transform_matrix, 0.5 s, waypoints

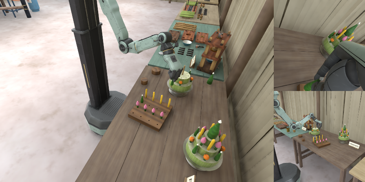R 697 -146 233, 1 -1 -100, 83 -56 1, 0, tips 19 43 149, 22 67 151, 8 54 78, -13 50 70. Base. Camera 864 -995 847, -34 67 -66, 88 47 2
matrix: 0.561 0.828 0.010 0.697 0.828 -0.561 -0.010 -0.146 -0.003 0.014 -1.000 0.233; gripper: 0.000; thumb: 0.019 0.043 0.149; index: 0.022 0.067 0.151; middle: 0.008 0.054 0.078; ring: -0.013 0.050 0.070
base: 0.000 0.000 0.000

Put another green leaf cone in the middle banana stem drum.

matrix: 0.608 0.794 0.002 0.680 0.794 -0.608 -0.005 -0.038 -0.003 0.005 -1.000 0.211; thumb: 0.020 0.050 0.146; index: 0.023 0.059 0.148; middle: 0.008 0.053 0.078
